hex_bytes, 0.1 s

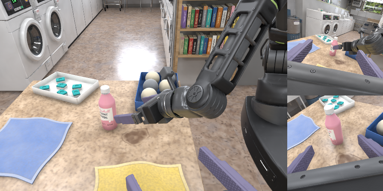R -38 395 522, -63 52 57, 67 0 74, 110. L 37 259 195, -43 7 90, 90 3 43, 110. Camera 537, -1 55 83, 100 2 0

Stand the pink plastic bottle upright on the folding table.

done
